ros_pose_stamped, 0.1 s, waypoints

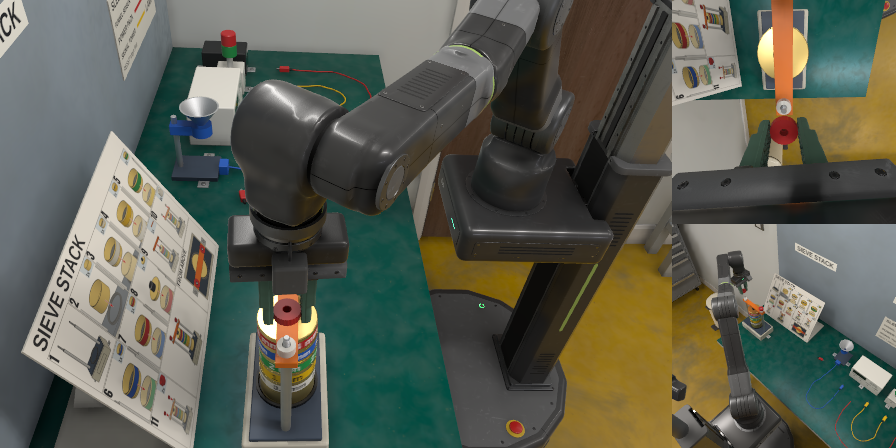R 495 514 1114, 0 0 -100, -100 -8 0, 29. Base. Camera 485 902 1602, -7 -73 -68, -100 3 6
pose: {position: {x: 0.4952, y: 0.5142, z: 1.1137}, orientation: {x: -0.736, y: 0.677, z: 0.000, w: 0.002}}
gripper: {position: 0.0287}
base: {forward: 0.0000, left: 0.0000, turn_left: 0.000}

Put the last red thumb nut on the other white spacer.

pose: {position: {x: 0.4953, y: 0.5128, z: 1.1136}, orientation: {x: -0.736, y: 0.678, z: 0.000, w: 0.002}}
gripper: {position: 0.0002}
